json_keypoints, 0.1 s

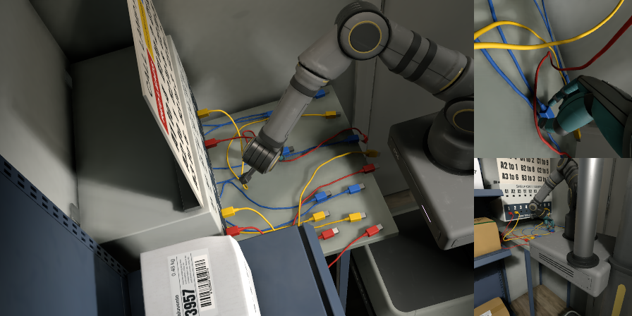R 422 -167 857, -38 -2 -93, 4 -100 0, 14, tips 12 21 104, 13 58 106, 5 37 62. Base. Camera 509 484 1883, 2 -55 -84, -96 23 -17
{"arm": {"points": [466.8, -164.6, 967.7, 421.0, -149.6, 856.5, 422.4, -184.0, 856.6], "thumb": [12.3, 20.6, 104.1], "index": [13.0, 58.5, 105.6], "middle": [5.2, 36.8, 62.2]}, "base": [0.0, 0.0, 0.000]}

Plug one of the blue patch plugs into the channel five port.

{"arm": {"points": [466.4, -165.4, 966.4, 420.6, -150.4, 855.2, 422.0, -184.8, 855.3], "thumb": [12.5, 20.5, 104.1], "index": [13.1, 58.4, 104.9], "middle": [5.2, 36.9, 62.4]}, "base": [0.1, 0.0, 0.000]}
